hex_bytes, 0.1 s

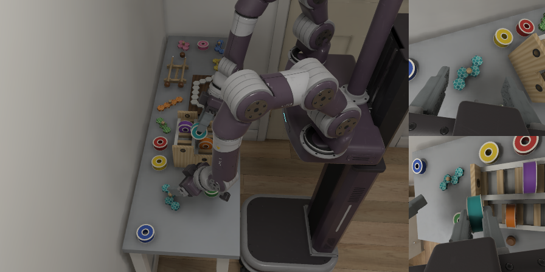R -13 924 860, -42 84 -34, -8 34 94, 20. L -74 966 670, -54 71 44, 59 -5 81, 78. Base. Camera 1106, 0 75 66, 100 0 0

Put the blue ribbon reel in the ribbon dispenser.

8087F782176282E7EFFFF7DC74E8408707C278E2C7800800800
